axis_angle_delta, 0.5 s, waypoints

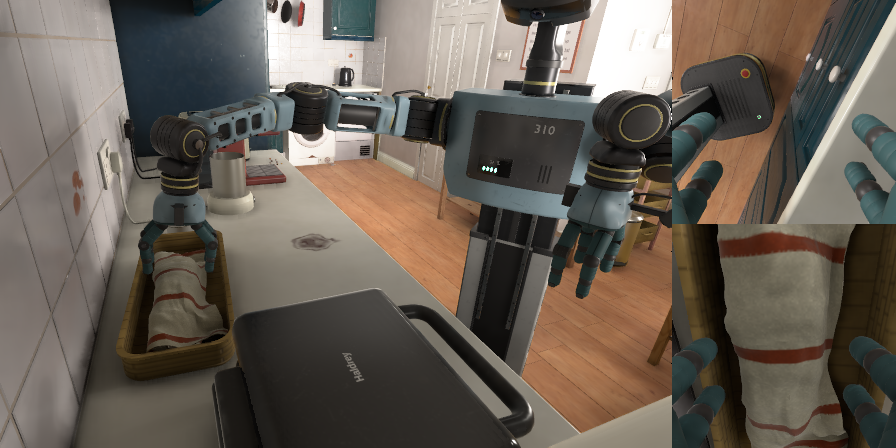R 602 -454 83, 10 -7 -99, -78 62 -12, 85, tips 19 -51 131, 19 50 131, -19 50 131, -19 -51 131. L 347 151 152, 0 0 -100, 97 -24 -1, 88, tips 19 52 131, 19 -52 131, -19 -52 131, -19 52 131. Base. Camera 985 122 442, -77 -49 -40, -55 84 3

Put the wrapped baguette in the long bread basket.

right position: -6.4 1.3 6.0; rotation: 0.38 0.92 -0.05 0.2; gripper: 8.8; thumb: 0.0 -0.1 0.0; index: 0.0 0.1 0.0; middle: 0.0 0.3 0.0; ring: 0.0 -0.3 0.0
left position: 0.0 0.0 0.0; rotation: 0.22 -0.96 0.17 0.2; gripper: 8.8; thumb: 0.0 0.0 0.0; index: 0.0 0.0 0.0; middle: 0.0 0.0 0.0; ring: 0.0 0.0 0.0
base: 0.0 0.0 0.0
